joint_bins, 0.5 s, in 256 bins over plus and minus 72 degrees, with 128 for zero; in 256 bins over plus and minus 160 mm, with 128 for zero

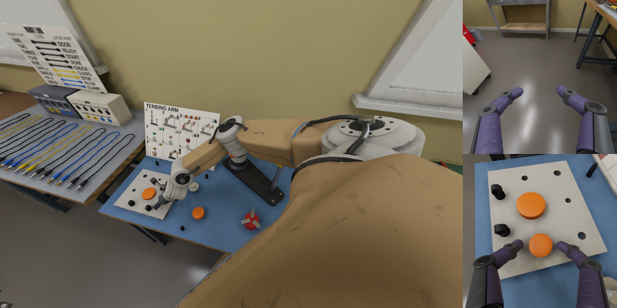R joints 65 14 -107 72 -29 -40 -149, 514 -113 20, 57 11 -82, 19 -98 0, 55, tips 0 -36 146, 0 36 147. L joints 67 33 -101 83 -60 -76 -95, 520 400 113, 65 56 -52, 64 -76 -2, 56, tips 0 36 146, 0 -36 146. Torso joints 546. Base. Head -49 47. Camera 72 -59 663, 45 -52 -73, -75 -66 0

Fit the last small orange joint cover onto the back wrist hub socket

128 128 128 126 127 131 127 92 128 132 128 128 124 129 128 128 128 128 128 128 128 113 128 128 128 128 128 128 128 128 128 128 128 128
